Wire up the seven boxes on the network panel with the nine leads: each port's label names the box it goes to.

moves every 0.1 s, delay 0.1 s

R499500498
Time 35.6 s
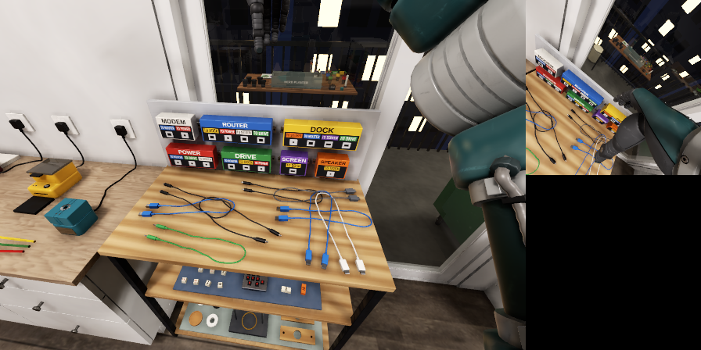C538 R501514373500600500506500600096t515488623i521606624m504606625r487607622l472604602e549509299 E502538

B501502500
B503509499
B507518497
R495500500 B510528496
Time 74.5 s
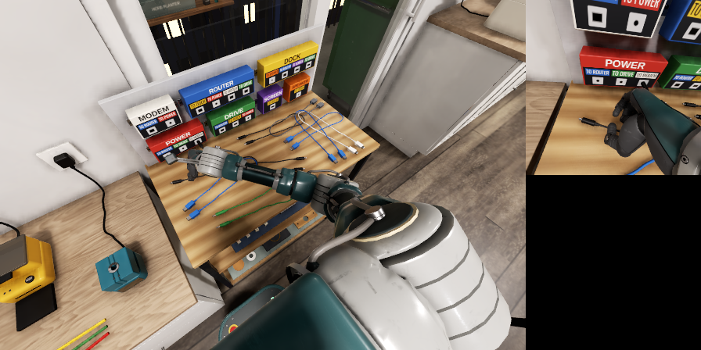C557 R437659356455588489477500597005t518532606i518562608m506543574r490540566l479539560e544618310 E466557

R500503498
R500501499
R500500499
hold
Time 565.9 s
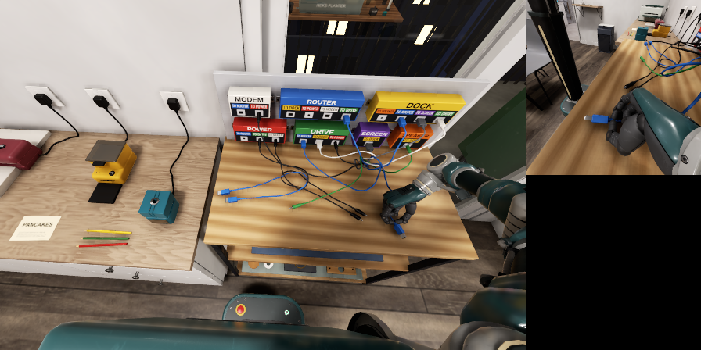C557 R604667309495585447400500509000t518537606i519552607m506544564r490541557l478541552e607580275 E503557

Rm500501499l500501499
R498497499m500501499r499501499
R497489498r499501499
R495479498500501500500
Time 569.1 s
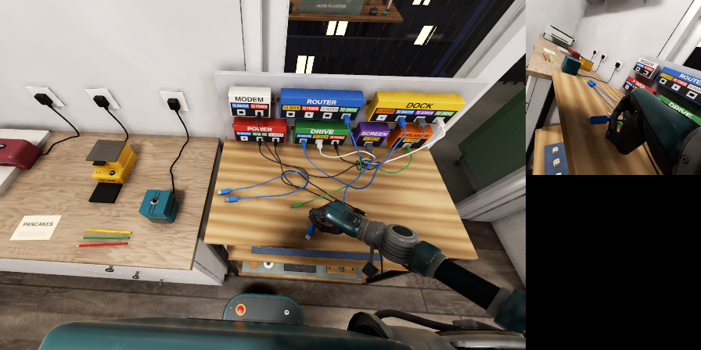C557 R538658309449583523441447560000t519539606i519550607m506545562r490544555l478542551e615589226 E503557

R501505501e496506496
R501503500e498504497
R500501500e498503498
Re499501499
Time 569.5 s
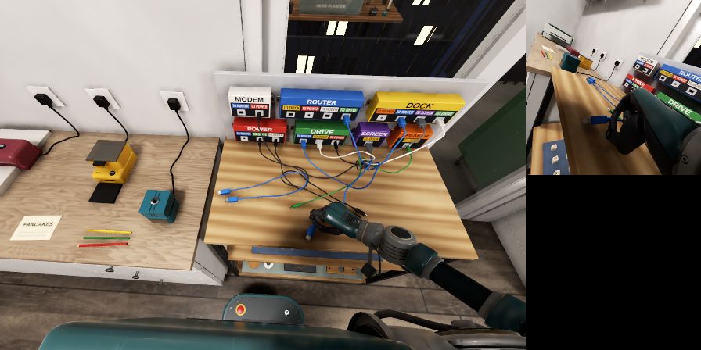C557 R539660310449583524441446560000t519539606i519550607m506545562r490544555l478542551e613593224 E503557

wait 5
R499500500
hold
hold
R497500502
R495501505e497506502
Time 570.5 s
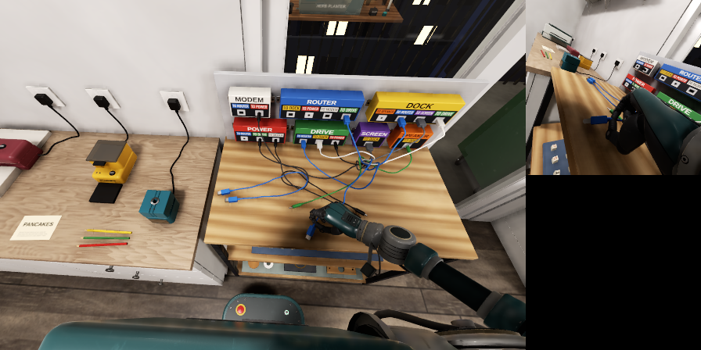C557 R539661310449583524441446560000t519539606i519550607m506545562r490544555l478542551e613594224 E503557

R495501506e496508502
R495501505e496507502
R495501505e496507502
R495501505e496507502
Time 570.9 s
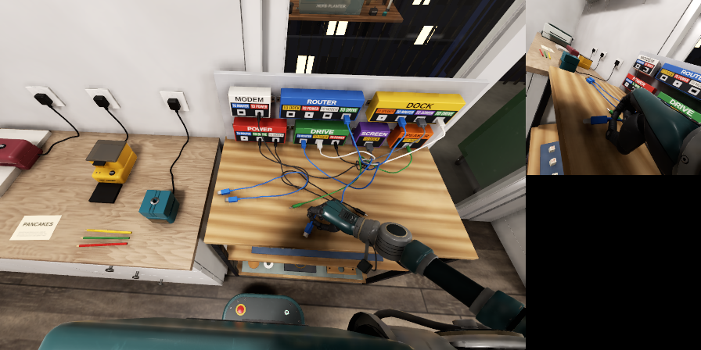C557 R537661312449583524441446560000t519539606i519550607m506545562r490544555l478542551e611596226 E503557

R496500503e498504501
Re499501500
hold
hold
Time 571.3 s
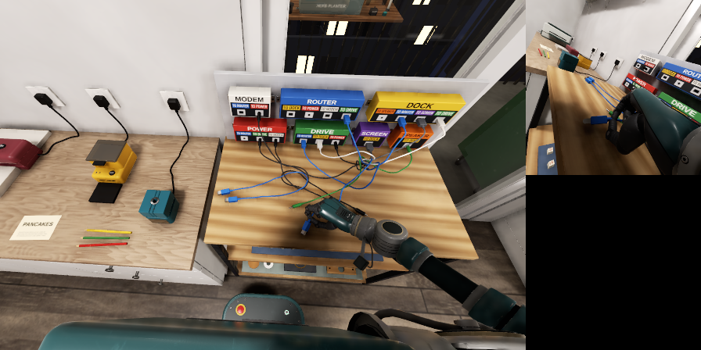C557 R536661314449583524441446560000t519539606i519550607m506545562r490544555l478542551e610598226 E503557

hold
Rt500504497i501498497m500500502r500498502l500499501
Rt499496500i499507500m500499507r500496504l501498505
Rt499491500i498513500m500499507r500499506l500499506
Rt500490501i498512500m500499508r500499508l501499507
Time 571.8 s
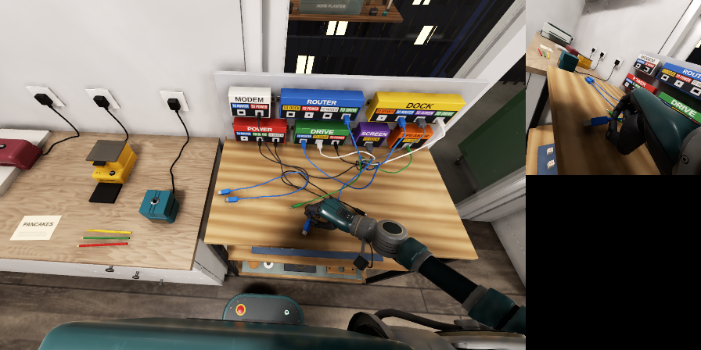C557 R536661314449583524441446560000t518537606i519555607m506544567r490540559l478540554e610598226 E503557

Ri499508501
Rt500498500i500503500m500499503r500499503
Rm500500502r500500501
Ri500499500r500500501
